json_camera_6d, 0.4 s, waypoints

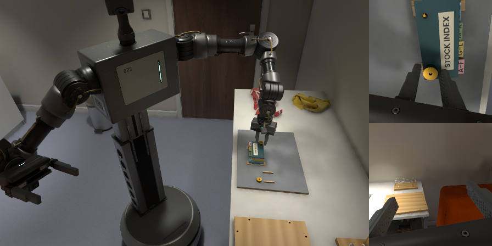R -316 151 628, 93 22 -28, -34 34 -87, 110. L 382 92 1265, 7 80 60, -87 -24 42, 31. Base. Camera 1778, -7 -80 -60
{"right": {"position": [-0.316, 0.151, 0.628], "rotation": [0.094, -0.913, -0.396, -0.343, 0.344, -0.874], "gripper": 0.110}, "left": {"position": [0.382, 0.092, 1.265], "rotation": [-0.485, 0.549, -0.681, -0.872, -0.245, 0.424], "gripper": 0.031}, "base": [0.000, 0.000, 0.000]}

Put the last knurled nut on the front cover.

{"right": {"position": [-0.316, 0.151, 0.628], "rotation": [0.094, -0.913, -0.397, -0.343, 0.344, -0.874], "gripper": 0.110}, "left": {"position": [0.377, 0.062, 1.233], "rotation": [-0.443, 0.559, -0.700, -0.894, -0.218, 0.391], "gripper": 0.038}, "base": [0.000, 0.000, 0.000]}
